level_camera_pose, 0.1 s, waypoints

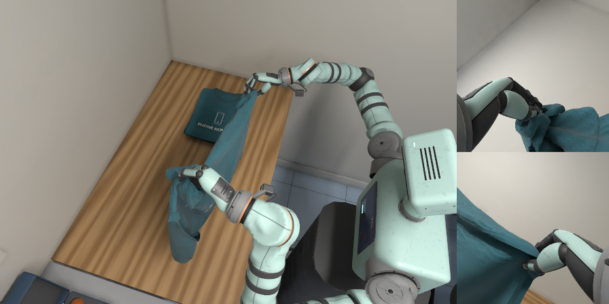R 103 754 725, -59 74 -32, -80 -54 25, 0, tips 13 29 105, 18 41 105, 4 42 107. L -58 567 313, -73 56 40, 49 83 -27, 0, tips 12 -33 105, 18 -41 105, 4 -43 106. Base. Camera 2061, 4 83 55, 100 -5 0
R526688431441574468420446525000t500500500i500500500m500500500 L486642328427556540549583473000t500500500i500500500m500500500 B500500500

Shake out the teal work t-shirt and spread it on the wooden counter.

R526683434439574473421443521000t506540477i497475486m502485491 L486642327428557540549582472000t506463477i497524485m500515491
